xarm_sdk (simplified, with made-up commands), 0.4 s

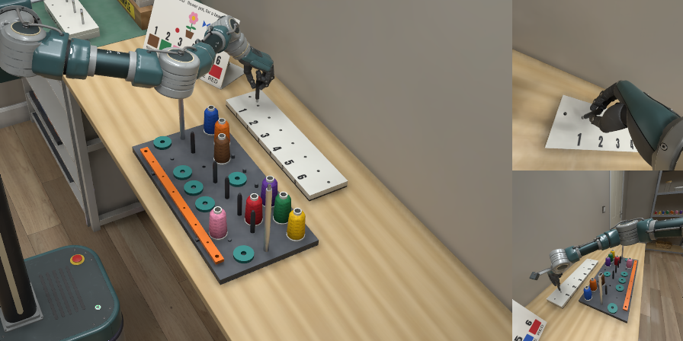R 704 -61 900, -1 0 -100, 97 -23 -1, 5, tips 15 35 124, 23 55 126, 6 55 126, -10 41 61, -21 40 56. Base. Camera -128 -1621 2140, 35 66 -67, 89 -45 2
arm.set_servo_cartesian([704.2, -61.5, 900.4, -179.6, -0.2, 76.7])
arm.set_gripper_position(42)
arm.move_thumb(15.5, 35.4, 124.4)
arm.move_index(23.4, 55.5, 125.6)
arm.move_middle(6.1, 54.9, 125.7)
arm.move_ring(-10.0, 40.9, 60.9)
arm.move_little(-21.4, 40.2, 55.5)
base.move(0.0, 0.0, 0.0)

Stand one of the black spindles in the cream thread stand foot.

arm.set_servo_cartesian([707.2, -64.6, 883.8, -179.7, -0.1, 76.6])
arm.set_gripper_position(0)
arm.move_thumb(15.4, 40.0, 123.5)
arm.move_index(22.9, 53.5, 124.9)
arm.move_middle(6.0, 52.9, 124.8)
arm.move_ring(-10.1, 41.1, 60.9)
arm.move_little(-21.0, 40.2, 55.5)
base.move(0.0, -0.2, 0.0)
